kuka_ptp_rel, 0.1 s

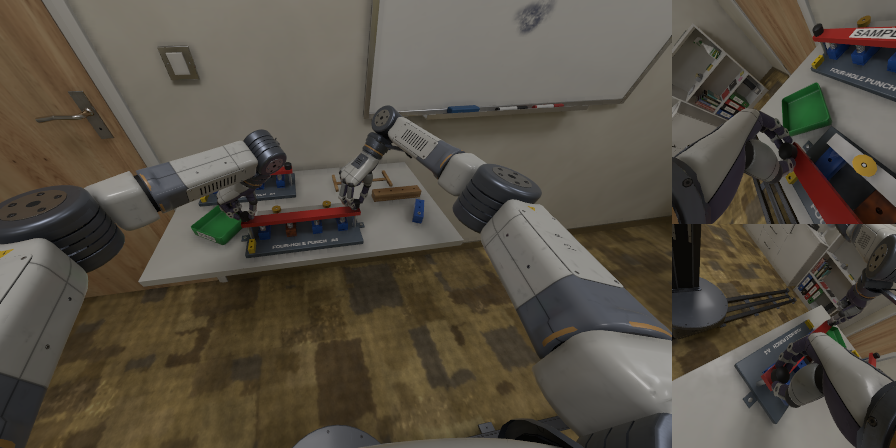R joints 85 20 -77 39 115 -97 -93, 649 -156 100, 0 0 -100, -42 91 0, 19, tips 15 30 124, 24 63 125, 7 64 125, -10 42 56, -22 42 51. L joints 90 18 -92 71 60 -111 123, 648 160 96, 0 0 -100, -26 -96 0, 19, tips 14 -29 124, 24 -64 125, 6 -64 124, -10 -43 56, -22 -42 51. Torso joints 558. Base. Head -9 44. Camera 132 -13 518, 71 -12 -69, -16 -99 0

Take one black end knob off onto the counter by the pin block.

R: PTP_REL {A1 0.00, A2 0.05, A3 0.01, A4 0.10, A5 0.00, A6 0.02, A7 0.05}
R: GRIP(4.3)
R: SET_thumb({thumb_x -0.1, thumb_y -2.0, thumb_z 0.0})
R: SET_index({index_x -0.1, index_y 1.4, index_z 0.0})
R: SET_middle({middle_x -0.4, middle_y 1.2, middle_z 0.2})
L: PTP_REL {A1 0.00, A2 0.02, A3 0.02, A4 0.05, A5 -0.01, A6 -0.03, A7 0.02}
L: GRIP(4.2)
L: SET_thumb({thumb_x -0.4, thumb_y 2.4, thumb_z 1.9})
L: SET_middle({middle_x 0.1, middle_y -0.3, middle_z 1.2})
